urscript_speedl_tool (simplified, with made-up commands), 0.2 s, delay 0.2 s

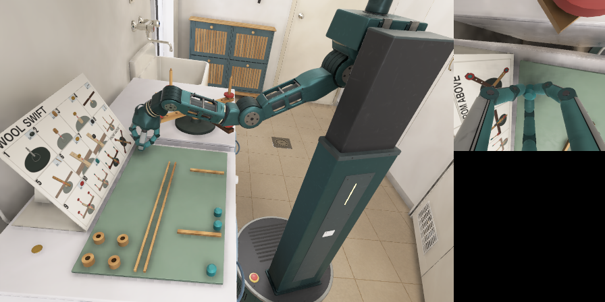R -245 582 794, -23 97 0, 89 21 -42, 17, tips 0 -16 151, 14 8 151, -15 9 151. Base. Camera 621, 7 58 81, 99 -12 0

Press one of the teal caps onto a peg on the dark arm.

speedl(in_tool([-0.018, -0.070, -0.219, 0.01, 0.00, 0.04]), a=5)
rq_move(209)
set_thumb([0.000, 0.000, 0.000])
set_index([0.000, 0.000, 0.000])
set_middle([0.000, 0.000, 0.000])
set_base([0.000, 0.000, 0.00])
